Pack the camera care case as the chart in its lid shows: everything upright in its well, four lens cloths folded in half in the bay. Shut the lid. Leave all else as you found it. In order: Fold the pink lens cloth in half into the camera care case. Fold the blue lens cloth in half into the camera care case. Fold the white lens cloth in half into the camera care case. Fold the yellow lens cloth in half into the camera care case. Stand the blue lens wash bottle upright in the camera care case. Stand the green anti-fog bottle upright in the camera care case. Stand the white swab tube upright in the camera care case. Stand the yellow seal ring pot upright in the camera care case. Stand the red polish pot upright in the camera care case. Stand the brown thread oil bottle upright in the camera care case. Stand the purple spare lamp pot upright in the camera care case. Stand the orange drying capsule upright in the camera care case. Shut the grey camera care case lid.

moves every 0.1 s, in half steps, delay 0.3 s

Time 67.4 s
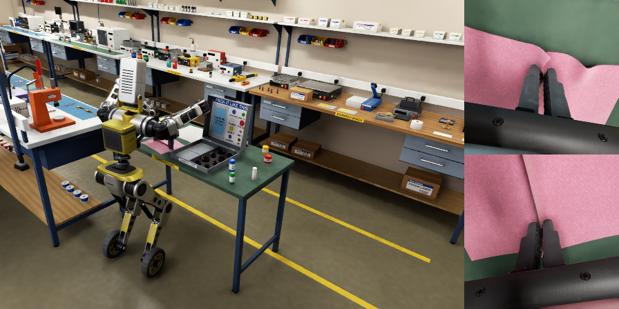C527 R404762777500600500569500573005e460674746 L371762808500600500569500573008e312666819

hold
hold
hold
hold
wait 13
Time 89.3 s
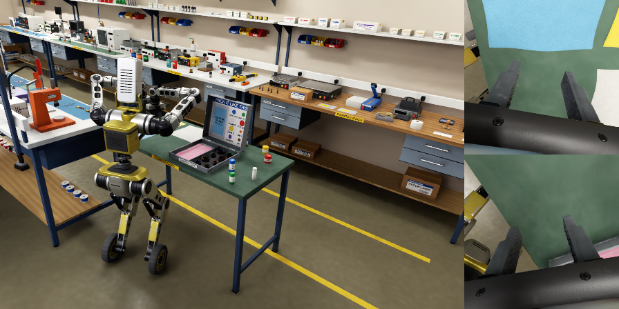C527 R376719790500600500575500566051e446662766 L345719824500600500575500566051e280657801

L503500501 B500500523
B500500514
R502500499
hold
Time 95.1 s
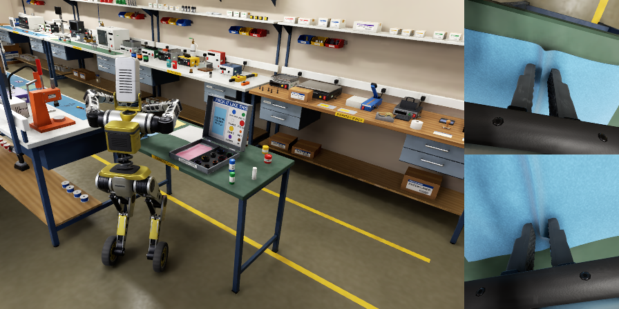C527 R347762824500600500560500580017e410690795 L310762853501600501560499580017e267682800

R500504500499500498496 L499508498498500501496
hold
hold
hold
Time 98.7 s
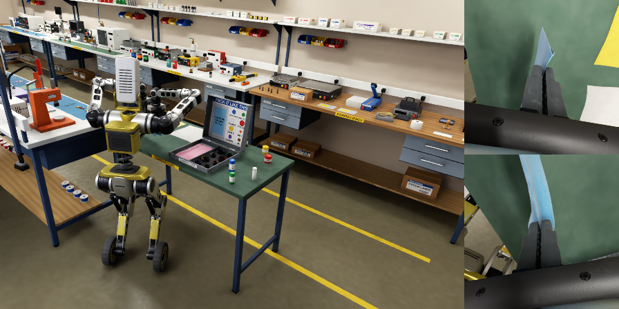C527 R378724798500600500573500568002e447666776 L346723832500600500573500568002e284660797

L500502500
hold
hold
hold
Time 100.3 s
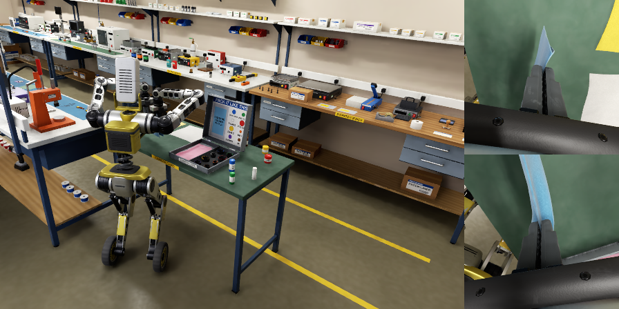C527 R382723794500600500574500567002e451666773 L351723829500600500574500567002e287660797

B500500472
B500500463
R502500499 B500500456
R502500499500502500500 L503500501 B500500448
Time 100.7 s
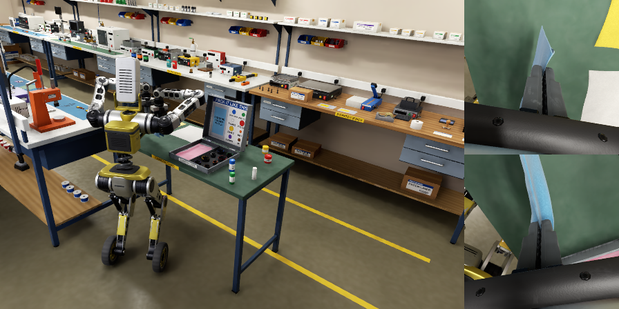C527 R384723794500600500576500565002e452666771 L354723829500600500576500565002e289660799

B500500441
B500500435
L500500500500502500500 B500500430
B500500426
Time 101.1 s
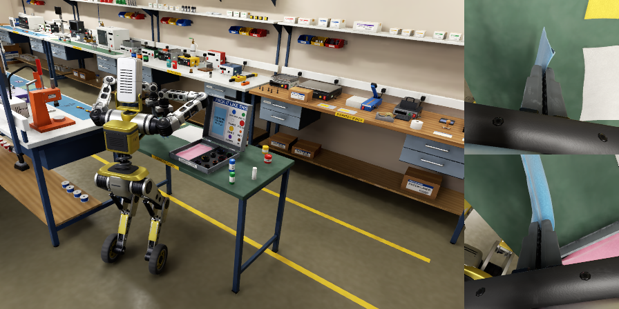C527 R393723790500600500583500556002e459666757 L367723828500600500583500556002e301660806

B500500422
B500500420
B500500419
B500500419
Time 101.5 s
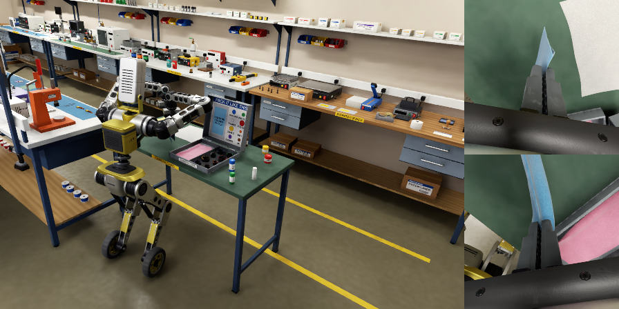C527 R409723778500600500594500535002e466666733 L393723821500600499594500535002e322660815

B500500420
B500500422
B500500425
B500500429
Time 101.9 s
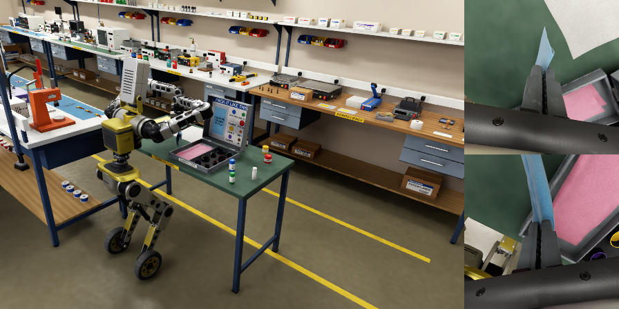C527 R423723762500600500599500511002e467666705 L418723808500600499599500511002e347660819

B500500434
B500500440
B500500446
B500500454
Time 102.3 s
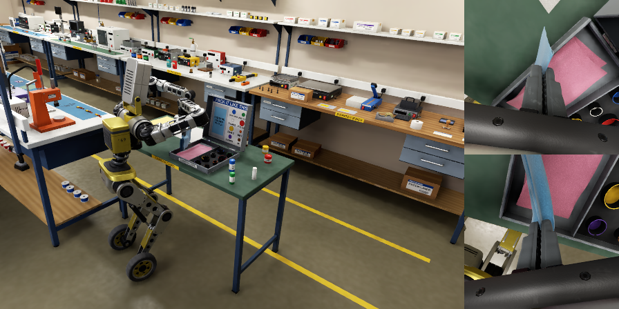C527 R432723744500600500599500488002e462666678 L438723790500600500599500488002e371660817

B500500462
L498500501 B500500471
B500500479
L499498503 B500500489
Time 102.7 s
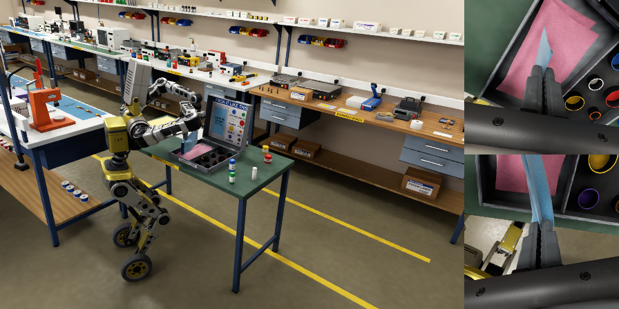C527 R436723730500600500596500472002e454666661 L449723774500600500596500472002e388660812

R501500502
hold
hold
hold
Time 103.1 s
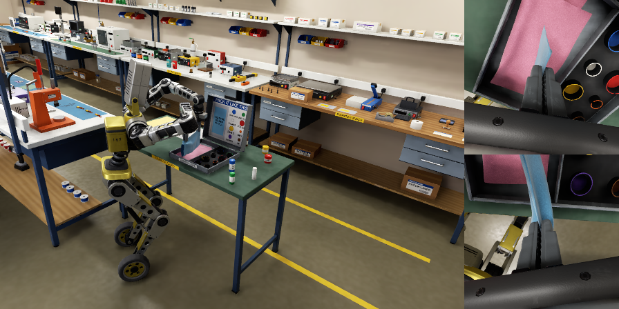C527 R437723725500600500594500465002e450666654 L452723768500600500594500465002e394660810

hold
hold
hold
hold
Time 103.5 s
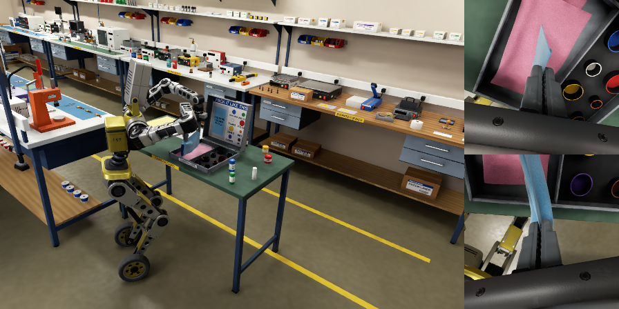C527 R437723725500600500594500465002e451666654 L452723768500600500594500465002e394660810

hold
hold
hold
hold
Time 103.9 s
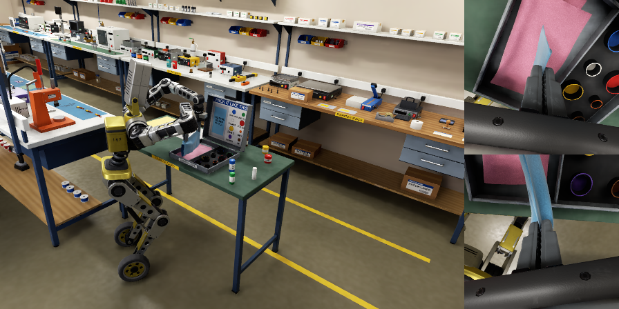C527 R437723725500600500594500465002e451666654 L453723768500600500594500465002e394660810

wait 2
R505500502500504500500 L511500500500504500500
R511500504500508500500 L522500501500508500500
R520500506500512500500 L539502500500512500500
R526500510500518500500 L552502498502516499500
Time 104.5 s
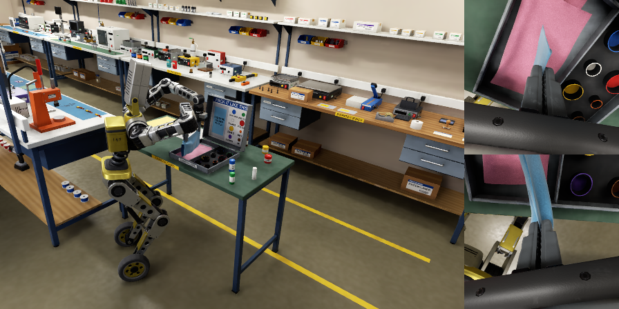C527 R437723725500600500594500465002e451666654 L453723768500600500594500465002e394660810

R532502512500522500500 L562502496502520499500
R534502513500522500500 L566500496501524497500
R533502514500520500500 L565502497499522498500
R529502515500520500500 L556502499500520500500
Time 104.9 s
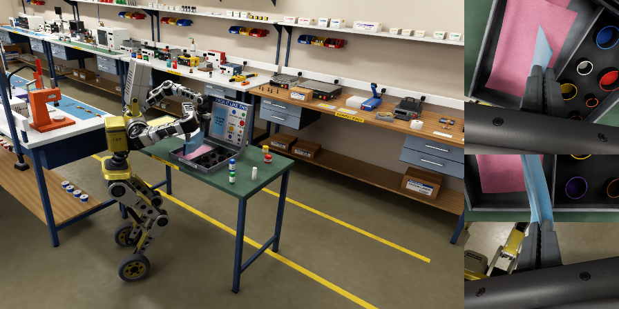C527 R441723726500600500590500457002e451666655 L460723768499600500590500457002e399663805

R523502512500516500500 L543502498502516499500
R516504506502510499500 L528504498501510497500
R506508504 L513510499
R499516503499502498500 L503516501
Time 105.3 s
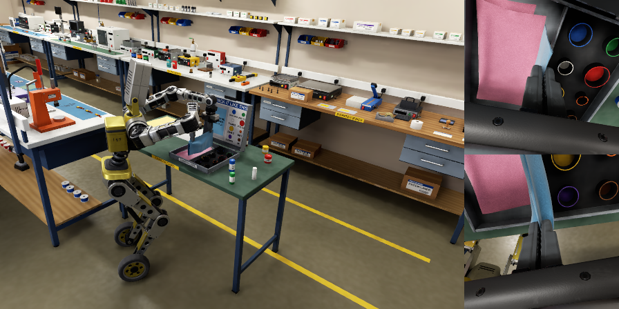C527 R447723729500600500583500445002e452667657 L472723767500600500583500445002e408669795

R496524502497500497500 L497522503499500498500e495500513
R495528504497500497500 L495528504497500497500e492500521
R492526506498500495500 L494526505495500494500
R488524508495500494500 L489524509494500492500
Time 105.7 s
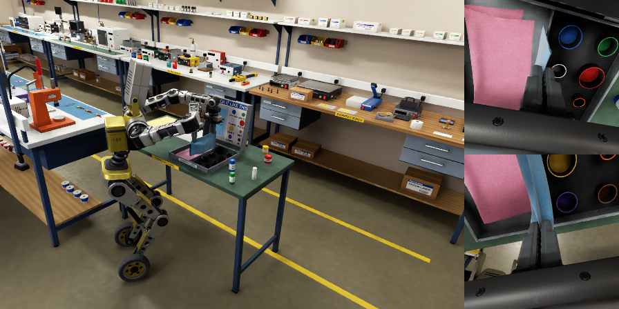C527 R450725730501600500579499439002e452668658 L478725767500600500580500439002e410672792

R482520513491500489500e497486537 L482520515492500488500
R478518519489500485500 L478518519489500485500
R474518520488500483500 L472518521486500484500
R472520521489500485500 L472520521487500486500
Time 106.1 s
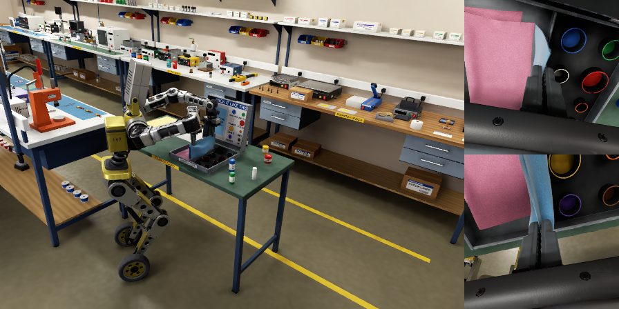C527 R448731732504600497579495439002e453669662 L476731768505600497579494439002e407672798

R471522522489500485500 L471522522489500485500
R469524523489500485500 L471524522489500485500
R469526523490500487500 L469526523490500487500
R471528522491500489500 L471528522491500489500
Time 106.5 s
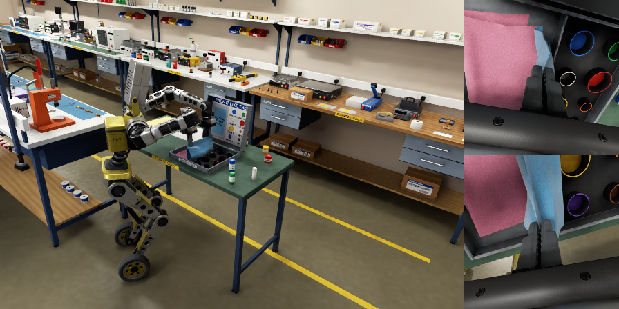C527 R443735736516598488578480441002e451666674 L470735773516598488578480441002e399672813

R472528521491500489500 L472528521491500489500e457512541
R474528520492500486500 L472528521490500487500e457512537
R472530521492500486500 L472530521490500487500
R472532521491500489500 L474534520491500489500
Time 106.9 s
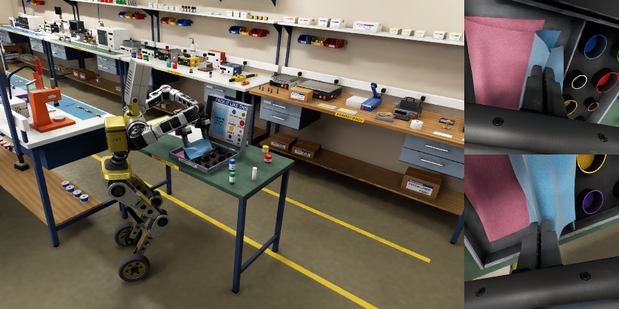C527 R436741741525595480575468443002e448666688 L464741777526595481575468443002e389675825

R474532520491500489500e472512559 L476534520491500489500
R479530516493500490500e471512553 L477530517493500490500
R483524512495500494500 L482522513494500492500
R488516508496500495500 L488516508496500495500
